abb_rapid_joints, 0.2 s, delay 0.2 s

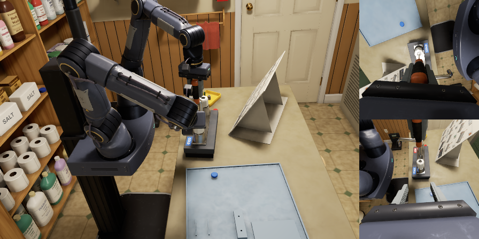R joints 19 10 -3 99 24 82 62, 390 -247 281, 0 71 -71, 100 0 0, 58. L joints -44 34 0 81 -14 80 119, 400 -56 297, 0 0 -100, -94 33 0, 29. Torso joints 575. Base. Camera 489 -1052 867, -14 81 -57, 99 10 -10
T_ROB_R: MoveAbsJ [19.3,9.8,-2.5,99.0,23.6,81.7,62.2], vmax, fine, tool0;
T_ROB_R: g_MoveTo 58.5;
T_ROB_L: MoveAbsJ [-44.4,33.7,-0.4,80.8,-14.1,80.0,118.8], vmax, fine, tool0;
T_ROB_L: g_MoveTo 28.9;
Set_torso [574.7];
Set_base [0.0,0.0,0.0];

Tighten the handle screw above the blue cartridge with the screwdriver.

T_ROB_R: MoveAbsJ [19.3,9.9,-2.5,98.9,23.6,81.7,62.3], vmax, fine, tool0;
T_ROB_L: MoveAbsJ [-44.7,34.0,-1.2,81.7,-13.9,78.7,121.7], vmax, fine, tool0;
T_ROB_L: g_MoveTo 0.1;
Set_base [0.0,-0.1,0.0];
